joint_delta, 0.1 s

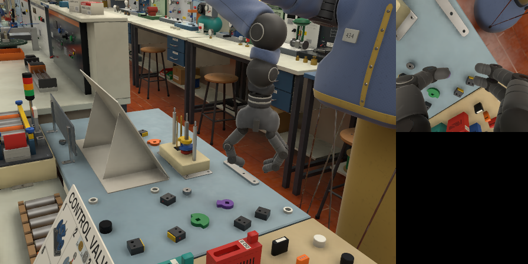R joints 105 13 -113 115 -67 6 54, 601 65 99, -1 -1 -100, -73 68 0, 49, tips 0 -36 159, 15 35 160, -15 35 161. Torso joints 692. Base. Camera 1208 801 567, -47 -80 -37, -87 49 3

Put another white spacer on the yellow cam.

R480446504489507478549500t500500500i500500500m500500500 T499 B500500500
